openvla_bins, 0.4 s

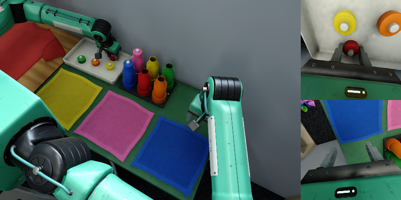R 167 83 693, -5 50 86, -83 -50 25, 77. L -193 -227 1089, 7 34 94, -88 -41 22, 40. Base. Camera 841, 4 -51 -86

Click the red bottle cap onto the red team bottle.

128 128 128 128 128 128 180 128 125 122 128 128 128 0 128 128 128
